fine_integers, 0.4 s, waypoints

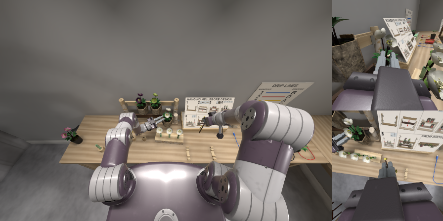R 408 -257 1208, 48 13 -87, 27 -96 0, 5. L 552 32 1027, 51 -86 5, -82 -51 -28, 16. Base. Head 0 52. Camera 18 0 1811, 62 0 -79, 0 -100 0
40833,-25668,120756,-29425,-4069,-7834,510,55216,3244,102746,14779,-11366,18185,1562,0,0,0,17,9018

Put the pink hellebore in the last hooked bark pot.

40821,-25602,120779,-29438,-4069,-7840,0,49362,16236,104301,17018,-9066,19463,3962,3,7,0,19,9017
